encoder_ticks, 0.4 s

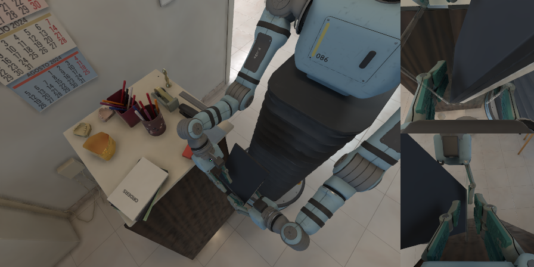R joints 35 -2 76 38 -104 108, 470 -58 1008, 3 61 -79, 100 -8 -2, 24. L joints 37 -3 35 54 -82 -106, 440 0 907, -7 -82 -56, -100 8 1, 70. Torso joints 488. Camera 624 60 1661, -31 -41 -86, -71 70 -8
2444,2026,2913,2475,860,3273,24,2465,2018,2447,2667,1116,840,70,488

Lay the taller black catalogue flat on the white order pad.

2425,2148,3123,2672,801,3363,24,2463,2020,2453,2670,1112,842,60,488
